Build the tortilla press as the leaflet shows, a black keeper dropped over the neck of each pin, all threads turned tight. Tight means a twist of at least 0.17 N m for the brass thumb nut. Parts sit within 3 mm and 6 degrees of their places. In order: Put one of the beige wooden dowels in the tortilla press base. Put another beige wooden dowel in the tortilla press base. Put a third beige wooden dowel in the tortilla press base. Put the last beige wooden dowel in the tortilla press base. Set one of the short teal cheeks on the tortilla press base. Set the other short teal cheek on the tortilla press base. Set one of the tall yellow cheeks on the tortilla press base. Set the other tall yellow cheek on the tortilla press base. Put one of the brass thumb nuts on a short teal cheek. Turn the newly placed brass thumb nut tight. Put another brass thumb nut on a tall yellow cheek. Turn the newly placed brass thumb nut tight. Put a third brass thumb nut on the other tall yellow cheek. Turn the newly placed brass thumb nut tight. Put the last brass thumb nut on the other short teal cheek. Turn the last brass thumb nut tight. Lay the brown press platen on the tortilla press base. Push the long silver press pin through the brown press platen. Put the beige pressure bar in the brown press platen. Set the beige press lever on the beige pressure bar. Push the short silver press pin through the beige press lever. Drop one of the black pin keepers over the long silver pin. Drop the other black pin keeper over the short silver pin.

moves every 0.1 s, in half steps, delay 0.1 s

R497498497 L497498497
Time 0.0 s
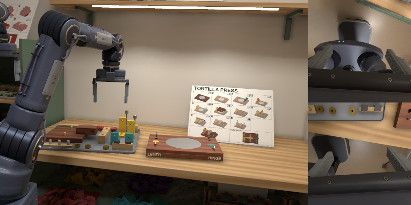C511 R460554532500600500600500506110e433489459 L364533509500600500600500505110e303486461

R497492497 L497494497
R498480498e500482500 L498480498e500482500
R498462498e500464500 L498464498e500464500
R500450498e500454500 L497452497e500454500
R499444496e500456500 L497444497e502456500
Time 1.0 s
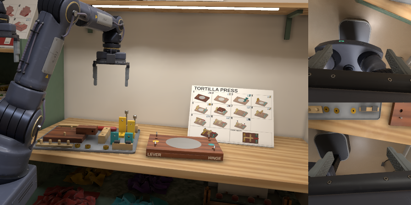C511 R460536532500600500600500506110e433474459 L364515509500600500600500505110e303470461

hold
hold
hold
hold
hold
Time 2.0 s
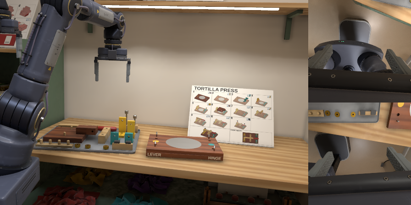C511 R462533538500600500600500506110e434469464 L365513515500600500600500505110e304465466

B547487499
B540489499
B526493500
hold
hold
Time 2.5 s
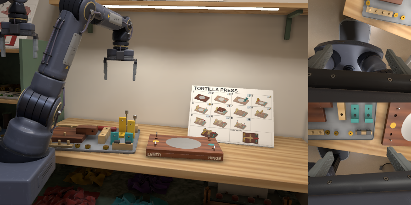C511 R467534560500600499600500505110e438469485 L370513537500600499600500505110e309465487

hold
hold
hold
hold
hold
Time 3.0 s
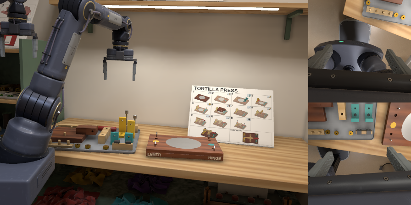C511 R466534559500600500600500506110e438469486 L370513536500600500600500505110e309465488

hold
hold
hold
B499499501
B497495507
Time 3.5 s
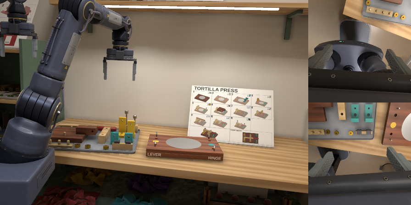C511 R466534559500600500600500505110e438469486 L370513536500600500600500505110e309465488

B492488518
B487481530
B482473540
B477466550
B474460559
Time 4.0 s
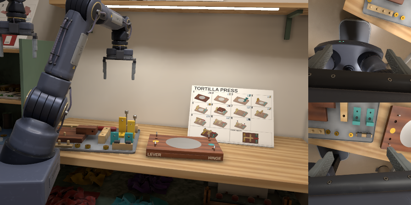C511 R465533563500600500599500515110e444469487 L371513530500600500599500515110e315465479

B472456565
B469451573
B467448577
B467446579
B466444581
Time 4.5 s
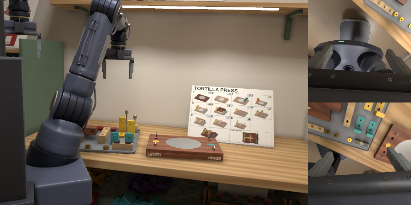C511 R462533574500600500592500540110e460469495 L380513518500600500592500540110e337465454

B467447578
B467448577
B469451572
B471455567
B475461559
